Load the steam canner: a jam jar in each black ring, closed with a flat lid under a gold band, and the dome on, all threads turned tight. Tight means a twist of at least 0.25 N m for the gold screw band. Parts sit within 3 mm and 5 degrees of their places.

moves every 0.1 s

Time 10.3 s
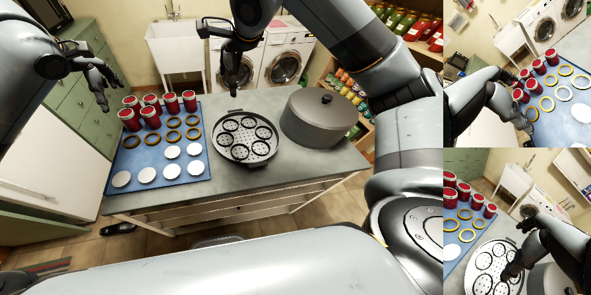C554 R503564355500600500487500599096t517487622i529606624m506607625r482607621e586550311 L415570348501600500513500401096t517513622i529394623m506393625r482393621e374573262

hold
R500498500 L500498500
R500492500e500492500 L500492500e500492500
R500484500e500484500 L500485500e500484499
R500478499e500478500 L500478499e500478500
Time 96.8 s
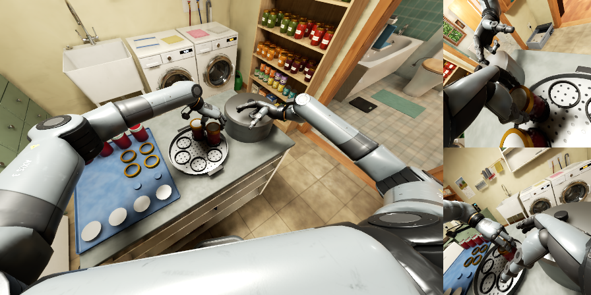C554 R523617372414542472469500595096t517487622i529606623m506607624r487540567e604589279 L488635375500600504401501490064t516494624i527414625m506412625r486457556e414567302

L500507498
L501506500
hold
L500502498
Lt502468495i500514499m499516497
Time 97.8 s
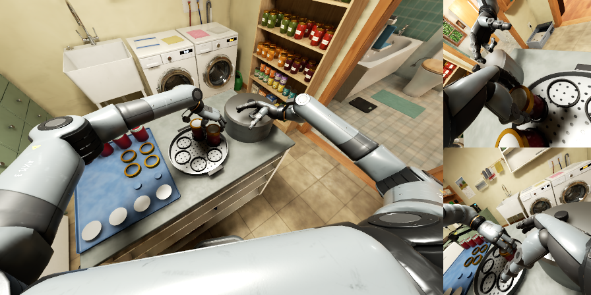C554 R522617372414542472469500595096t517487622i529606623m506607624r487540567e604589280 L488637375501600505401501489067t517496624i527414625m506412625r486457556e414568302

Lt501501500i500498500m500498500
L500500500t501501500i500498500m500498500
L500494499t500505500i501494500m500494500r500501502
L498481497500501500500t500506500i501493500r500501505
L493471492t499504500r500502506
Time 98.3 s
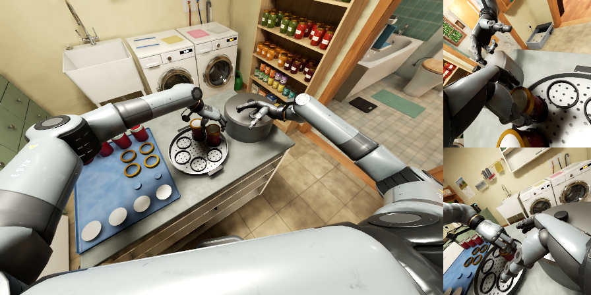C554 R522617372414542472469500595096t517487622i529606623m506607624r487540567e604589279 L487634374501600505400501490078t517501624i528407625m506406625r487458559e413566302

L480475478500502500500t499501500i500498500r500502506
L467487464499503500500r500501505e456487478
L461501457498503500500e455491472
L460511455498503500500r500500502e458496468
L461516455498503500500e461500464
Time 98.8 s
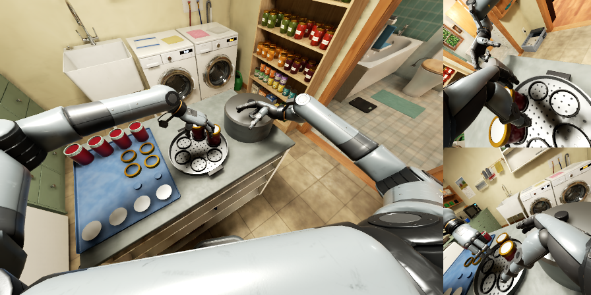C554 R523616372414542472469500595096t517487622i529606623m506607624r487540567e605589280 L471629357500600504400501495081t517502624i528405625m506405625r487460566e392561290

L461517456499503500500e465498463
L461517456499503500500e469497462
L461518455498502500500e473495462
L461517455498502500500e477493462
L461517456498503500500e480490462
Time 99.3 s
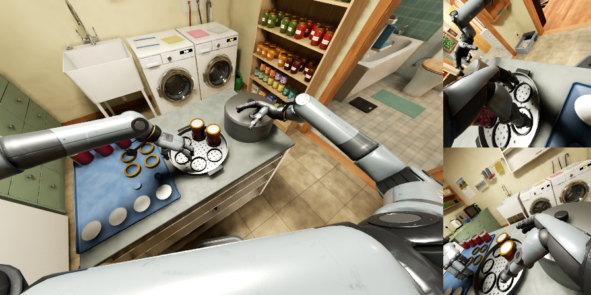C554 R523616372414542472469500595096t517487622i529606623m506607624r487540567e604589279 L447639331501600503400501499081t517502624i528405625m506405625r487460566e373557265

L461517456498503500500
L461517456498503500500
L461517456499503500500
L461516456499503500500
L462516457498503500500
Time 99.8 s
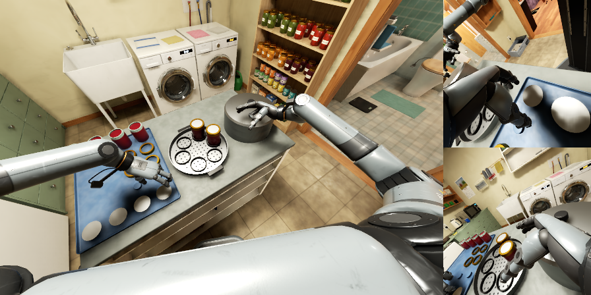C554 R523617372414542472469500595096t517487622i529606623m506607624r487540567e604589279 L428647310501600502400501504081t517502624i528405625m506405625r487460566e367552248

L465515460
L473512469499502501500
L481508479
L491504490
L497501497
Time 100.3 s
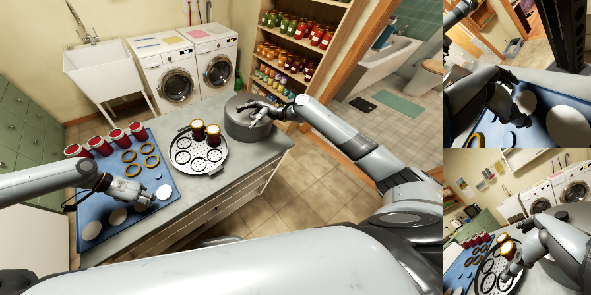C554 R522617372414542472469500595096t517487622i529606623m506607624r487540567e604589280 L415653296501600501400501507081t517502624i528405625m506405625r487460566e366547239

L500500500
hold
hold
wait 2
L500509500499500499500
L500517499
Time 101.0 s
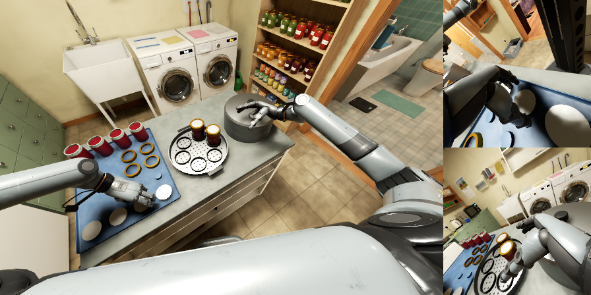C554 R522617372414542472469500595096t517487622i529606623m506607624r487540567e604589280 L415655296502600499400502507081t517502624i528405625m506405625r487460566e366548240

L499517499
L499512500
L500510500
L501508499
L500505499
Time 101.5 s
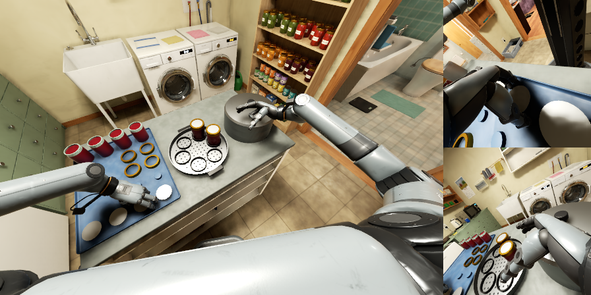C554 R522617372414542472469500595096t517487622i529606623m506607624r487540567e604589279 L415661296502600499400502507081t517502624i528405625m506405625r487460566e366553242

hold
hold
L499498500
L499494500
L500494500
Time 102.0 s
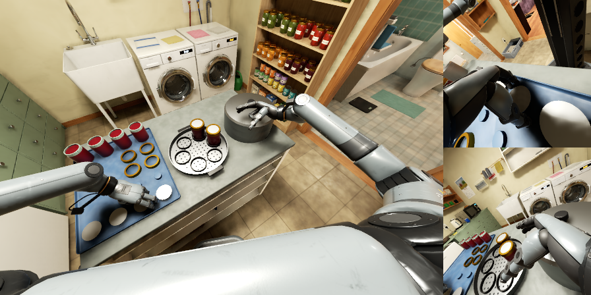C554 R523617372414542472469500595096t517487622i529606623m506607624r487540567e604589279 L415660296502600499400502507081t517502624i528405625m506405625r487460566e366552241

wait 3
Lt500498500i500503500m500503500
Lt501496500
Lt501495500
Lt501495500i500503500m500503500
Lt501495500
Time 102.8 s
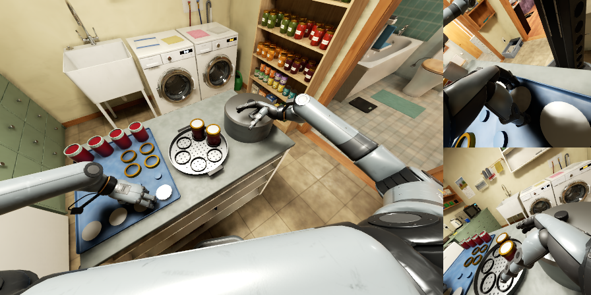C554 R522617372414542472469500595096t517487622i529606623m506607624r487540567e604589279 L415660296502600499400502507069t518495624i528410625m506409625r487460566e366552241

Lt501496500i500503500m500503500
Lt500496500i500503500m500503500
Lt500497500
Lt500497500i500503500m500503500
Li500503500m500503500
Lt500498500
Lt501497500i500503500m500503500
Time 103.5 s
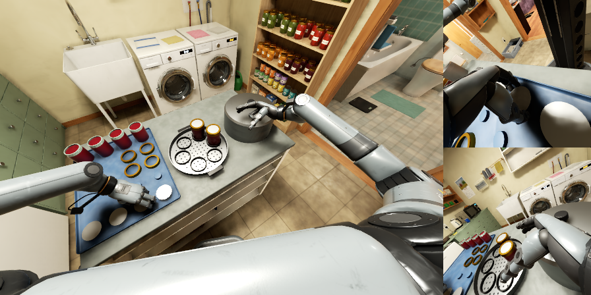C554 R522617372414542472469500595096t517487622i529606623m506607624r487540567e604589279 L415660296502600499400502507062t518491624i527414625m506413625r487460566e366552241

L498498502500499500500t501496500
L490489510500491500500
L480480519500481500500t500496500i500503500m500503500
L469476530501471500500
L460477539501463500500
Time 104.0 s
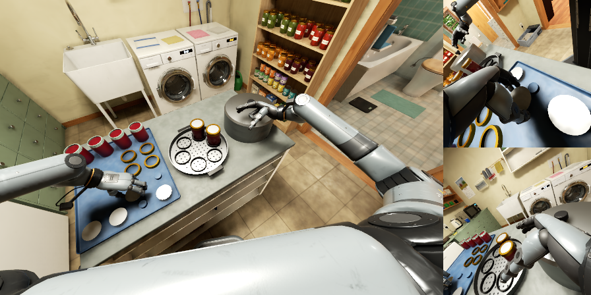C554 R522617372414542472469500595096t517487622i529606623m506607624r487540567e604589280 L405651306501600500404501474060t519491624i527415625m506414625r487460566e366547238

L456478543500459500500
L456479544500459500500
L456479544501459501500
L457480542501460501500
L461481538501463501500e501495505
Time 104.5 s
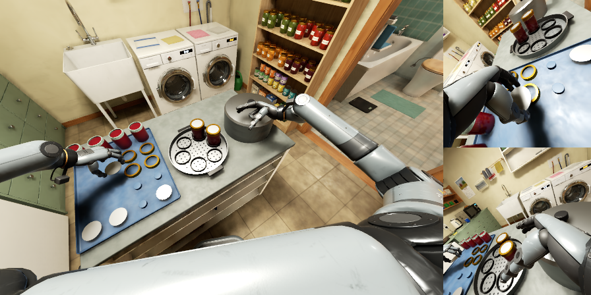C554 R522617372414542472469500595096t517487622i529606623m506607624r487540567e604589279 L381640329501600500449501414060t519491624i527415625m506414625r487460566e367542236

L465483535501466501500
L466483535501467501500
L466486535501467501500
L464487536501467501500
L461489539501465501500
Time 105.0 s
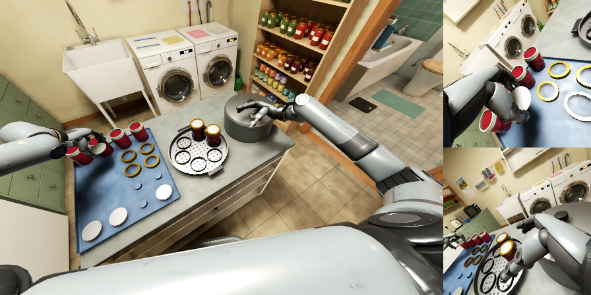C554 R522617372414542472470500595096t517487622i529606623m506607624r487540567e604589280 L362632349501600500509500400060t519491624i527415625m506414625r487460566e367544242

L458492542501462501500
L465496536501467501500
L474498527500476502500
L486499515500487502500
hold
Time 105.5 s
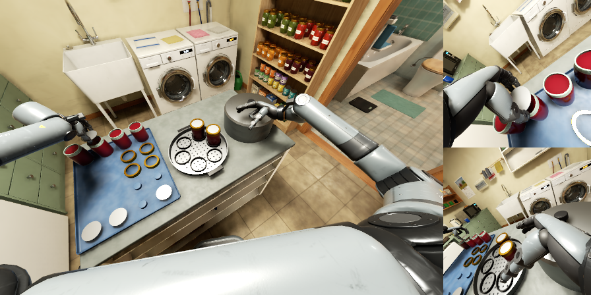C554 R523617372414542472470500595096t517487622i529606623m506607624r487540567e604589279 L348630363501600501551500414060t519491624i527415625m506414625r487460566e369554255

L500500500500499501500
L500500499500500501500
hold
L500501500
hold
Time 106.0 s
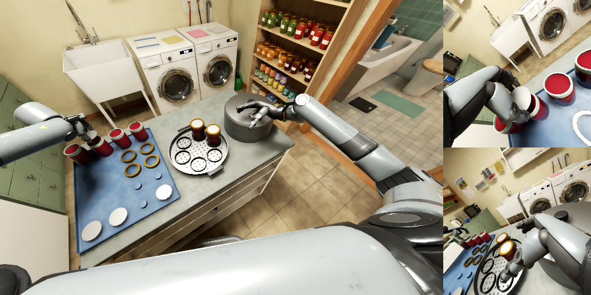C554 R523617372414542472469500595096t517487622i529606623m506607624r487540567e604589279 L348630363500600501551501414060t519491624i527415625m506414625r487460566e369554255

hold
L501512499
L502523499501500499500
L501522500e501507506
L500513501
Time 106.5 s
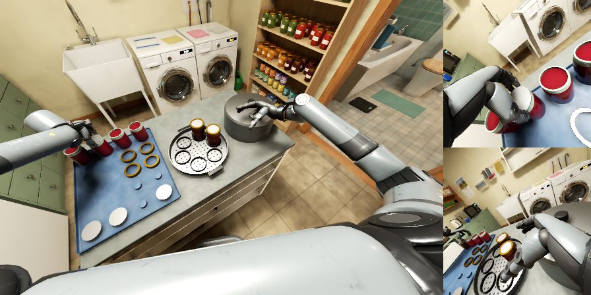C554 R523616372414542472469500595096t517487622i529606623m506607624r487540567e605589279 L349638363500600501551501414060t519491624i527415625m506414625r487460566e369556257

L500505500
hold
hold
hold
Lt499504500i500497500m500497500
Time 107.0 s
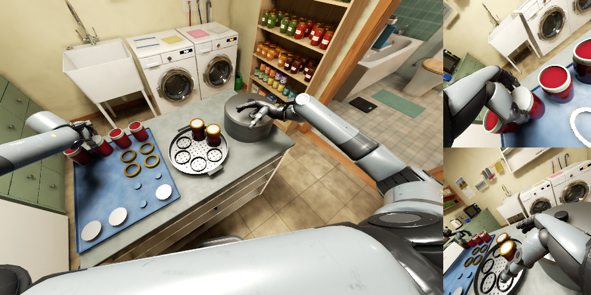C554 R523616372414542472469500595096t517487622i529606623m506607624r487540567e604589280 L349638363500600502551501414061t519491624i527415625m506414625r487460566e369557257

Lt499505500
Lt499506500
Li500497500m500497500
hold
Lt499502500i500497500
Lm500498500
Li500498500
